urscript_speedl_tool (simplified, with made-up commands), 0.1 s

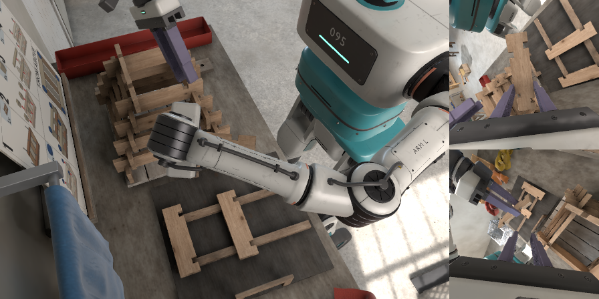R -80 569 558, 37 84 -39, -58 54 61, 34. L -62 647 436, 4 84 54, -7 54 -84, 49. Base. Camera 1709, 1 84 54, 100 -1 0

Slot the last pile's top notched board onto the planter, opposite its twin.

right: speedl(in_tool([-0.051, -0.109, 0.053, 0.48, 0.55, 0.78]), a=5)
right: rq_move(187)
left: speedl(in_tool([0.029, -0.141, -0.050, 0.54, -0.54, -0.68]), a=5)
left: rq_move(177)
set_base([0.000, 0.000, 0.00])
